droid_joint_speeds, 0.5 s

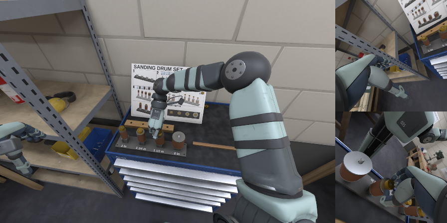R joints 134 16 22 87 -6 -76 -123, 454 -130 103, 0 0 -100, -77 64 1, 19, tips 14 17 90, 14 62 91, 5 36 62, -8 33 55. L joints 169 45 60 126 73 -23 -12, 399 198 272, 1 -1 -100, -100 0 -1, 81, tips 13 10 103, 18 -89 104, 3 -89 105, -11 -90 102. Torso joints 770. Base. Camera 130 -32 549, 67 -29 -68, -39 -92 0

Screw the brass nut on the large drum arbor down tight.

[0.00, 0.00, 0.00, -0.01, 0.00, 0.00, 0.00, 0.84, 0.002, 0.004, 0.000, 0.000, -0.006, 0.001, 0.000, 0.000, 0.000, 0.000, 0.000, 0.000, 0.00, 0.00, 0.00, 0.00, 0.00, 0.00, 0.00, 0.00, 0.000, 0.000, 0.000, 0.000, 0.000, 0.000, 0.000, 0.000, 0.000, 0.000, 0.000, 0.000, 0.000, 0.000, 0.000, 0.000]
